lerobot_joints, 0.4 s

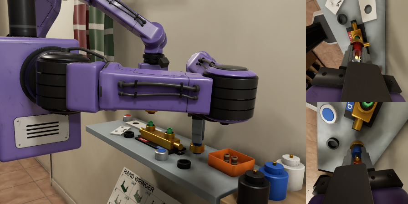R joints 88 45 94 104 -54 -113 -29, 492 -158 66, 0 0 -100, 82 58 0, 25. L joints 155 -4 30 100 8 -67 122, 458 45 150, 0 0 -100, 93 -37 -1, 24. Torso joints 692. Base. Camera -95 -771 347, 55 81 -21, 83 -56 3
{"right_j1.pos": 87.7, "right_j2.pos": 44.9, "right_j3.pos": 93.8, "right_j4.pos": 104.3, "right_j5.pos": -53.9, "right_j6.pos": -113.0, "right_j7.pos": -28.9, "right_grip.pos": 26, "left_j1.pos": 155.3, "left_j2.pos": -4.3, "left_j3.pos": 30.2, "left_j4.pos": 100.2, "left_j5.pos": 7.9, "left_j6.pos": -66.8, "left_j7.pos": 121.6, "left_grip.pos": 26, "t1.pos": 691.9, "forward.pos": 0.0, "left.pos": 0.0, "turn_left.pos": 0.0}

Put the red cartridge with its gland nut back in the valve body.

{"right_j1.pos": 87.8, "right_j2.pos": 45.0, "right_j3.pos": 93.8, "right_j4.pos": 104.4, "right_j5.pos": -53.8, "right_j6.pos": -113.0, "right_j7.pos": -28.8, "right_grip.pos": 16, "left_j1.pos": 153.1, "left_j2.pos": -5.8, "left_j3.pos": 29.2, "left_j4.pos": 102.5, "left_j5.pos": 5.7, "left_j6.pos": -60.2, "left_j7.pos": 119.8, "left_grip.pos": 0, "t1.pos": 692.0, "forward.pos": 0.0, "left.pos": 0.0, "turn_left.pos": 0.0}
